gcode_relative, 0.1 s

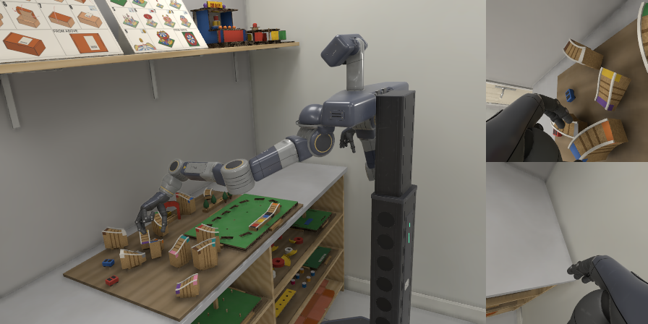R 299 -521 173, 0 0 -100, 83 -56 0, 96, tips 15 -12 123, 21 106 124, 4 106 125, -13 107 122, -28 104 102. L 549 581 115, -29 32 -90, -75 -66 0, 52, tips 14 -13 124, 24 -80 125, 7 -81 126, -10 -40 66, -21 -39 59. Base. Camera -551 1346 725, 62 -73 -28, -78 -63 -8

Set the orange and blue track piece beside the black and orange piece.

T2 G91 G1 X1.0 Y0.2 Z-7.8 A0.0 B0.0 C0.0 S52.6
